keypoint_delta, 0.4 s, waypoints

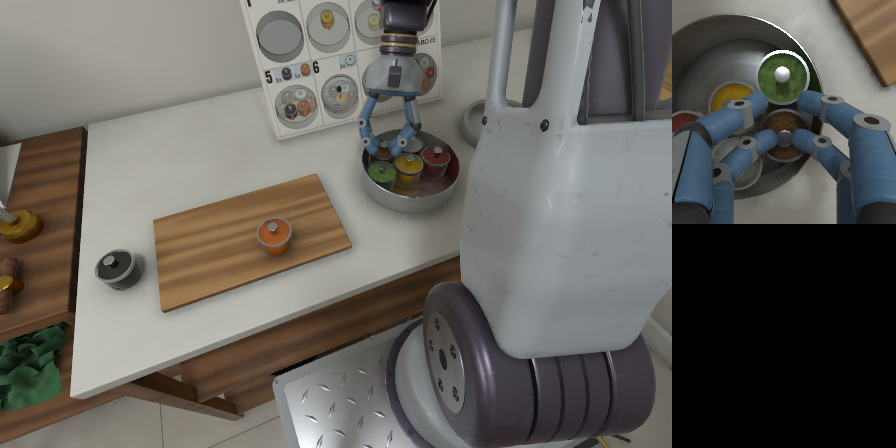R 91 405 461, -6 90 -43, -99 0 15, 24, tips 18 -20 146, 18 19 147, -18 14 145, -18 -14 145. Camera 472, 0 82 57, 100 0 0

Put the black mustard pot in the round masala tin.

R500495500504501499496501500t500498500i500503500m500506501r500494501
